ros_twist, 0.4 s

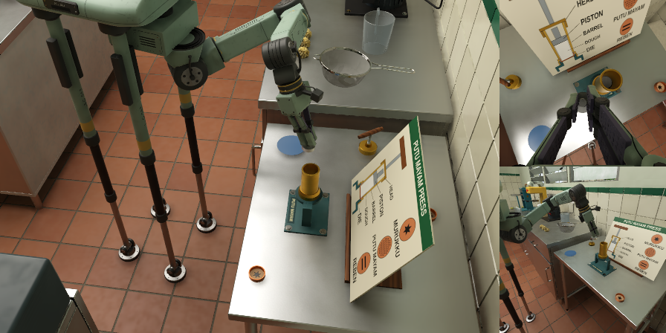R 684 -149 227, 40 -9 -91, -20 -98 0, 13. Base. Camera 986 -1131 1131, -31 64 -70, 91 41 -3

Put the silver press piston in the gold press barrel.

twist: {linear: {x: 0.065, y: -0.141, z: 0.004}, angular: {x: -0.01, y: -0.05, z: -0.44}}
gripper: {position: 0.007}
cmd_vel: {linear: {x: 0.000, y: 0.000}, angular: {z: 0.000}}
